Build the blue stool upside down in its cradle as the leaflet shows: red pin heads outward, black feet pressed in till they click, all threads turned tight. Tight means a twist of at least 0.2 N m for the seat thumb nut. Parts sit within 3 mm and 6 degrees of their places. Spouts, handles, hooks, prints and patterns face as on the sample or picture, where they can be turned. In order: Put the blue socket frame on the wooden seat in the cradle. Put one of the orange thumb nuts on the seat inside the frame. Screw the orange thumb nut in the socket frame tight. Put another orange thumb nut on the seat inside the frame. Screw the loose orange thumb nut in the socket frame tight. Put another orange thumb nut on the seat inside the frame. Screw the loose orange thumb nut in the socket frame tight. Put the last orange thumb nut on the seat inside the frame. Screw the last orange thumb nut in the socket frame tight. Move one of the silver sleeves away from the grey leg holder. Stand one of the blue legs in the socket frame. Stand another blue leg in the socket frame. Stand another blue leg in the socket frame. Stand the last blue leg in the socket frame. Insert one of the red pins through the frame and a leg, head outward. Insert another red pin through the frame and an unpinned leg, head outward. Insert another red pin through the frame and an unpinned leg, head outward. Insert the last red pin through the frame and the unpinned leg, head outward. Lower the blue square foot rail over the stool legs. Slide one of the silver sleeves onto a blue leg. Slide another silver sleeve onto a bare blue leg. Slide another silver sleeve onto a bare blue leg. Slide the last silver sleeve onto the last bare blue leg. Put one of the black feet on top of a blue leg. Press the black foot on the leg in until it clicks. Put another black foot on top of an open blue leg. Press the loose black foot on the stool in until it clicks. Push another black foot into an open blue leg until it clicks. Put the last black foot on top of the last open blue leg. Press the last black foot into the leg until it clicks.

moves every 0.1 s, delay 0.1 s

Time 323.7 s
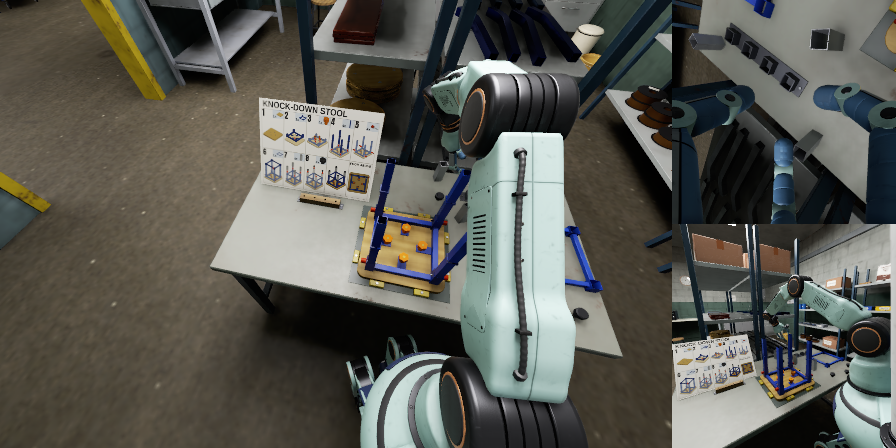C557 R602634398559580492423559526054t500465646i530518646m470517646e558549323

B473466500
B475468500
B478472500
B481476500
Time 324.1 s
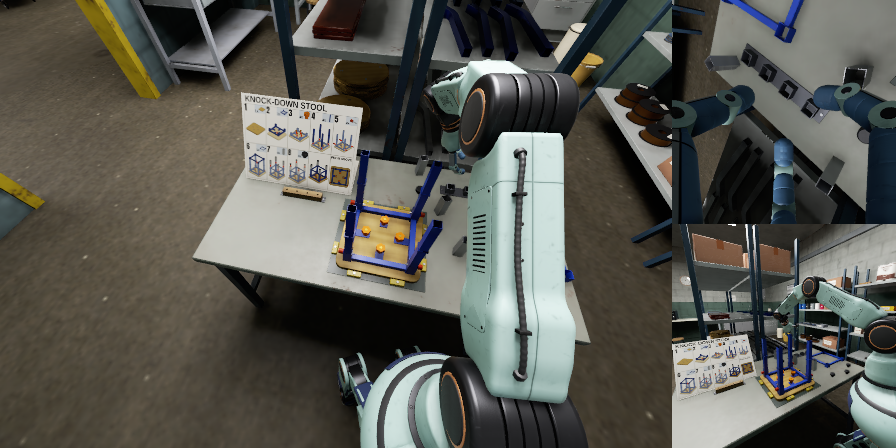C557 R602634398559580492423559526054t500465646i530518646m470517646e556549324

B485480500
B489486501
B494492501
hold
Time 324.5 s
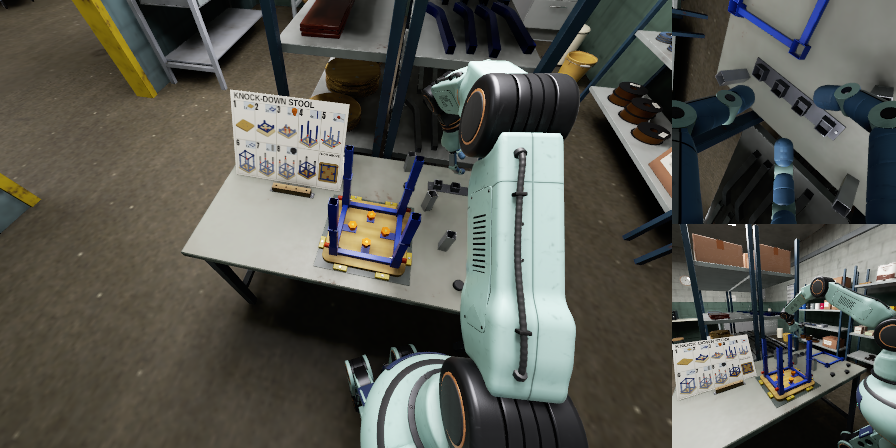C557 R602634398559580492423559526054t500465646i530518646m470517646e555549324

hold
R499500501
hold
hold
